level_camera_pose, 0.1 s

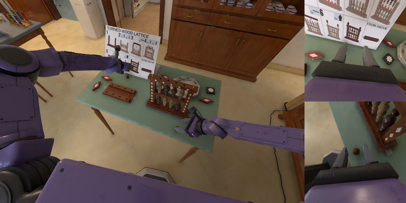R 150 619 268, -53 77 37, 57 0 82, 47. L -157 539 640, 23 66 71, 95 1 -31, 48. Base. Camera 696, 0 83 56, 100 0 0
R538655317447577537557500582047 L461635410523566571595501469048 B500500500

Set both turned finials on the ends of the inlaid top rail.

L454643416507565575599500490048
